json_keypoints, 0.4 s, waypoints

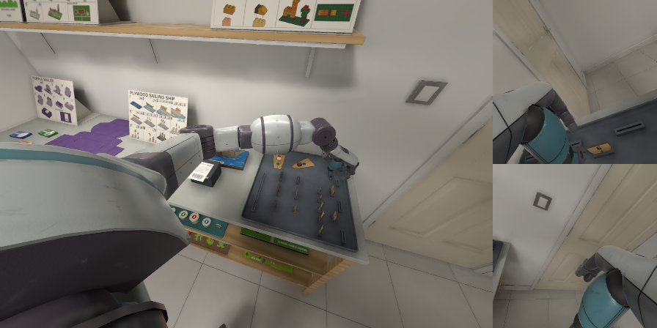R 648 -246 496, 0 0 -100, 100 0 0, 119, tips 21 -14 152, 30 130 154, 6 130 155. L 799 144 94, 4 -8 -100, -68 73 -9, 14, tips 21 -34 154, 23 -82 155, 9 -54 92. Base. Head 48 44. Camera 175 61 639, 49 53 -69, 74 -68 0
{"right": {"points": [648.3, -246.3, 616.3, 578.8, -246.1, 496.3, 717.8, -246.0, 496.3], "thumb": [21.3, -13.6, 151.9], "index": [30.0, 129.6, 153.6], "middle": [5.7, 130.3, 154.5]}, "left": {"points": [794.1, 153.5, 213.2, 787.6, 156.7, 92.2, 811.0, 131.8, 95.2], "thumb": [21.2, -33.6, 153.6], "index": [22.8, -82.3, 155.3], "middle": [8.9, -54.4, 92.3]}, "base": [0.0, 0.0, 0.000], "head": [0.829, 0.767]}

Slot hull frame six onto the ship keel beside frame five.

{"right": {"points": [648.1, -246.5, 616.2, 578.6, -246.3, 496.2, 717.6, -246.1, 496.2]}, "left": {"points": [791.6, 152.7, 200.5, 787.0, 153.3, 79.7, 806.5, 132.6, 82.3], "thumb": [21.2, -38.2, 153.6], "index": [23.3, -76.8, 155.3], "middle": [8.9, -54.4, 92.4]}, "base": [0.1, 0.2, 0.000]}
